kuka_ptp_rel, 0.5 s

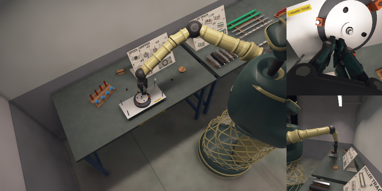R joints 109 -1 52 73 -58 -62 -59, 825 166 960, 1 0 -100, 89 46 1, 8. Torso joints 706. Base. Camera 266 916 2289, 34 -44 -83, -88 -47 -11

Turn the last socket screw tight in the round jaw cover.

PTP_REL {A1 5.03, A2 -3.92, A3 -8.11, A4 2.10, A5 9.92, A6 5.46, A7 54.45}
GRIP(0.0)
